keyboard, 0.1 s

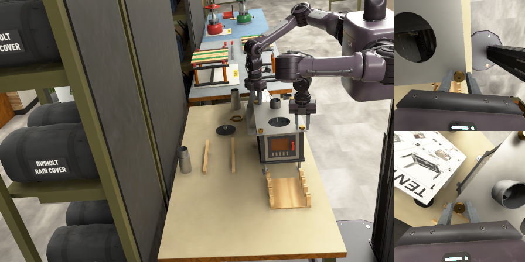R 196 830 1747, 0 100 0, 62 0 -78, 33. L 353 829 1434, 0 100 0, 97 0 -26, 33. Base. Camera 1061, -7 48 87, 99 14 0

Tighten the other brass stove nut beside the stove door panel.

R> q13 L> q13
